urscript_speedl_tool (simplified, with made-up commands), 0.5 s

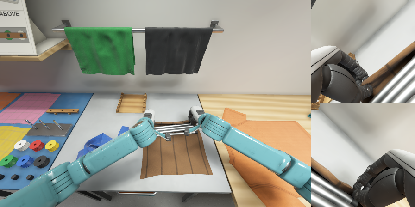R 184 497 377, 0 96 27, 1 -27 96, 0, tips 16 40 123, 21 51 125, 4 50 124. L -24 498 358, 0 96 27, -1 27 -96, 0, tips 16 -43 122, 21 -57 124, 5 -57 124. Base. Head 0 45. Camera 1290, 0 71 71, 100 0 0

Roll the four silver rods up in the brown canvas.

right: speedl(in_tool([0.000, -0.020, -0.015, -0.25, -0.01, 0.00]), a=5)
right: rq_move(255)
right: set_thumb([0.000, 0.000, 0.000])
right: set_index([0.000, 0.000, 0.000])
right: set_middle([0.000, 0.000, 0.000])
left: speedl(in_tool([0.002, 0.013, -0.012, 0.23, 0.00, 0.02]), a=5)
left: rq_move(255)
left: set_thumb([0.000, 0.000, 0.000])
left: set_index([0.000, 0.000, 0.000])
left: set_middle([0.000, 0.000, 0.000])
set_base([0.000, 0.000, 0.000])
set_head([0.00, 0.00])
